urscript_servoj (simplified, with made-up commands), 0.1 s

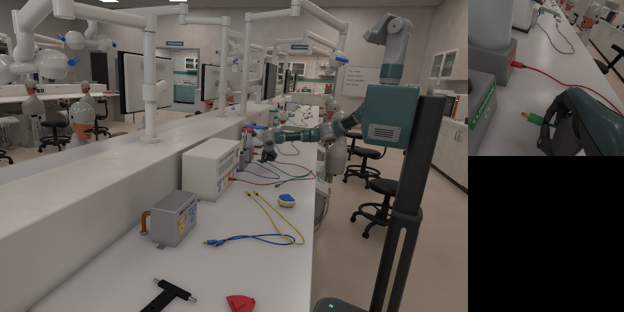R joints 51 26 -60 64 15 -92 130, 658 -257 891, 29 -1 -96, -3 -100 0, 0, tips 18 35 106, 19 53 108, 6 43 68, -9 40 60, -21 40 54. Torso joints 818. Base. Camera -26 1240 1385, 49 -83 -27, -85 -53 6
servoj([0.8816, 0.4494, -1.0535, 1.1154, 0.2631, -1.6079, 2.2756])
rq_move(255)
set_thumb([0.018, 0.035, 0.106])
set_index([0.019, 0.053, 0.108])
set_middle([0.006, 0.043, 0.068])
set_ring([-0.009, 0.040, 0.060])
set_little([-0.021, 0.040, 0.054])
set_torso([0.818])
set_base([0.000, 0.000, 0.0000])

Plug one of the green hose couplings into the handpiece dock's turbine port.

servoj([0.8845, 0.4537, -1.0496, 1.1250, 0.2651, -1.6168, 2.2708])
set_thumb([0.018, 0.038, 0.105])
set_index([0.019, 0.050, 0.107])
set_middle([0.006, 0.044, 0.067])
set_ring([-0.010, 0.041, 0.059])
set_little([-0.021, 0.041, 0.054])
set_base([0.000, 0.000, -0.0003])
